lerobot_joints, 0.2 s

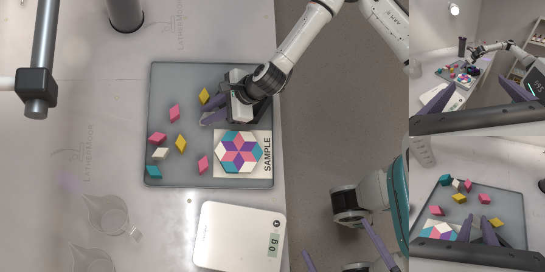R joints 111 57 -118 108 -112 57 61, 582 -291 951, 56 -1 -83, -3 -100 0, 25. L joints 40 42 4 135 -73 83 16, 345 96 1184, 23 -91 -36, -88 -35 33, 128. Torso joints 349. Camera 635 259 2414, -3 -32 -95, -100 8 0
{"right_j1.pos": 111.4, "right_j2.pos": 56.5, "right_j3.pos": -118.4, "right_j4.pos": 107.9, "right_j5.pos": -112.0, "right_j6.pos": 56.9, "right_j7.pos": 61.5, "right_grip.pos": 20, "left_j1.pos": 40.2, "left_j2.pos": 42.2, "left_j3.pos": 3.9, "left_j4.pos": 134.7, "left_j5.pos": -72.8, "left_j6.pos": 82.9, "left_j7.pos": 16.5, "left_grip.pos": 100, "t1.pos": 349.1}

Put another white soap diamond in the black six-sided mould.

{"right_j1.pos": 113.5, "right_j2.pos": 57.1, "right_j3.pos": -116.9, "right_j4.pos": 108.3, "right_j5.pos": -109.3, "right_j6.pos": 59.4, "right_j7.pos": 59.5, "right_grip.pos": 15, "left_j1.pos": 40.1, "left_j2.pos": 42.2, "left_j3.pos": 3.9, "left_j4.pos": 134.7, "left_j5.pos": -72.8, "left_j6.pos": 82.9, "left_j7.pos": 16.5, "left_grip.pos": 100, "t1.pos": 349.2}
